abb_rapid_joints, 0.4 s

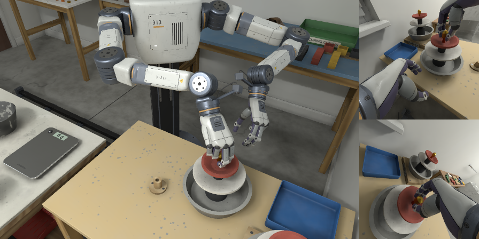R joints 87 4 -83 60 53 -67 51, 720 57 175, 7 -1 -100, 98 18 7, 16, tips 16 29 124, 24 61 125, 5 59 125, -10 43 56, -22 42 51. L joints 67 60 -76 113 51 -50 82, 578 181 116, 8 -49 -87, -98 -18 1, 60, tips 15 -9 125, 24 -84 125, 6 -84 125, -10 -40 66, -22 -39 60. Torso joints 637. Base. Camera 1250 -162 782, -76 14 -63, 18 98 0
T_ROB_R: MoveAbsJ [86.8,3.8,-83.2,59.9,52.5,-66.7,50.6], vmax, fine, tool0;
T_ROB_R: g_MoveTo 15.7;
T_ROB_R: Set_thumb [15.9,29.3,123.9];
T_ROB_R: Set_index [23.6,60.6,125.4];
T_ROB_R: Set_middle [5.1,59.5,125.0];
T_ROB_R: Set_ring [-9.7,42.7,55.6];
T_ROB_R: Set_little [-22.0,41.6,50.5];
T_ROB_L: MoveAbsJ [67.5,60.1,-76.5,112.9,51.1,-49.6,82.3], vmax, fine, tool0;
T_ROB_L: g_MoveTo 59.9;
T_ROB_L: Set_thumb [14.8,-9.5,124.6];
T_ROB_L: Set_index [24.1,-84.5,125.4];
T_ROB_L: Set_middle [6.5,-84.3,125.1];
T_ROB_L: Set_ring [-10.1,-40.3,65.7];
T_ROB_L: Set_little [-21.5,-39.3,59.6];
Set_torso [637.1];
Set_base [0.0,0.0,0.0];

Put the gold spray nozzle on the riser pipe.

T_ROB_R: MoveAbsJ [88.5,3.3,-81.2,58.5,55.1,-68.6,48.3], vmax, fine, tool0;
T_ROB_R: g_MoveTo 27.6;
T_ROB_R: Set_thumb [14.8,26.0,123.8];
T_ROB_R: Set_index [23.6,67.6,125.5];
T_ROB_R: Set_middle [6.1,68.8,124.8];
T_ROB_R: Set_ring [-9.7,41.5,59.9];
T_ROB_R: Set_little [-22.1,40.3,54.7];
T_ROB_L: MoveAbsJ [67.5,60.0,-76.5,112.8,51.1,-49.6,82.2], vmax, fine, tool0;
T_ROB_L: Set_thumb [14.8,-10.2,124.5];
T_ROB_L: Set_index [24.1,-84.3,125.4];
T_ROB_L: Set_middle [6.4,-84.3,125.1];
T_ROB_L: Set_little [-21.3,-39.3,59.7];
Set_base [0.0,-0.1,0.0];
